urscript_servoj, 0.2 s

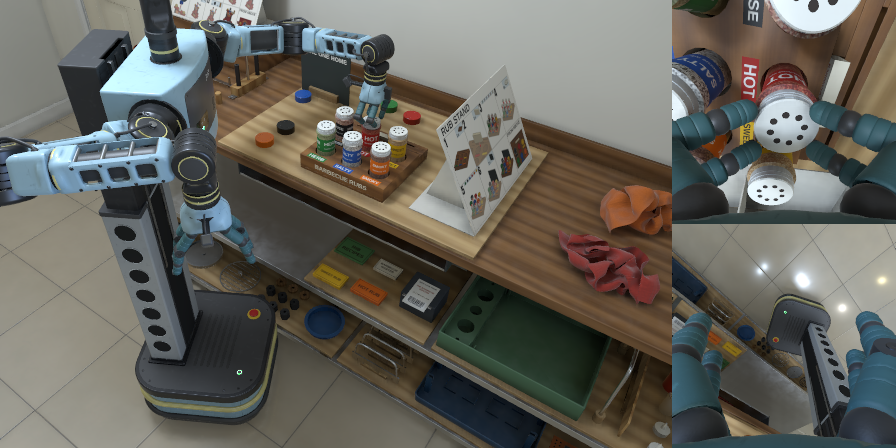R joints 63 129 -46 134 -62 93 -6, 241 -422 253, 0 0 -100, -95 -31 0, 112, tips 19 -66 131, 19 66 131, -19 66 131, -19 -66 131. L joints 72 48 -65 92 -102 102 110, 511 251 136, -1 1 -100, 35 94 0, 34, tips 19 25 109, 19 -26 110, -19 -25 110, -19 26 110. Torso joints 725. Base. Camera 508 -1095 966, -5 74 -67, 100 9 2
servoj([1.0991, 2.2557, -0.8027, 2.3427, -1.0895, 1.6301, -0.1025]) # right
rq_move(0) # right
set_thumb([0.019, -0.066, 0.131]) # right
set_index([0.019, 0.066, 0.131]) # right
set_middle([-0.019, 0.066, 0.131]) # right
set_ring([-0.019, -0.066, 0.131]) # right
servoj([1.2496, 0.8389, -1.1276, 1.6121, -1.7802, 1.7829, 1.9168]) # left
rq_move(177) # left
set_thumb([0.019, 0.025, 0.109]) # left
set_index([0.019, -0.026, 0.110]) # left
set_middle([-0.019, -0.025, 0.110]) # left
set_ring([-0.019, 0.026, 0.110]) # left
set_torso([0.725])
set_base([0.000, 0.000, 0.0000])

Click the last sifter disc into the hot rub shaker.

servoj([1.0976, 2.2536, -0.8005, 2.3417, -1.0893, 1.6310, -0.1008]) # right
servoj([1.2520, 0.8381, -1.1261, 1.6085, -1.7774, 1.7849, 1.9142]) # left
rq_move(173) # left
set_thumb([0.019, 0.028, 0.111]) # left
set_middle([-0.019, -0.026, 0.110]) # left
set_ring([-0.019, 0.025, 0.110]) # left
set_base([0.000, 0.000, -0.0002])
